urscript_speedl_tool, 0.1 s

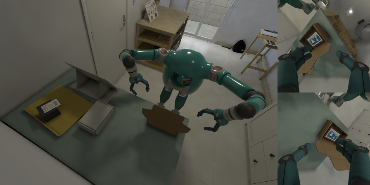R 66 678 604, 39 91 -14, 91 -35 23, 66, tips 0 -42 146, 12 41 147, -12 41 147. L 436 674 382, -34 91 24, 32 36 -88, 65, tips 0 42 145, 12 -40 146, -12 -40 146. Base. Camera 1794, 5 75 66, 100 -7 0

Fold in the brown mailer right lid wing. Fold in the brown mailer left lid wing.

speedl(in_tool([0.016, -0.032, 0.065, 0.00, 0.00, 0.00]), a=5) # right
rq_move(121) # right
set_thumb([0.000, 0.000, 0.000]) # right
set_index([0.000, 0.000, 0.000]) # right
set_middle([0.000, 0.000, 0.000]) # right
speedl(in_tool([0.017, 0.021, 0.067, 0.00, 0.00, 0.00]), a=5) # left
rq_move(123) # left
set_thumb([0.000, 0.000, 0.000]) # left
set_index([0.000, 0.000, 0.000]) # left
set_middle([0.000, 0.000, 0.000]) # left
set_base([0.000, 0.000, 0.00])
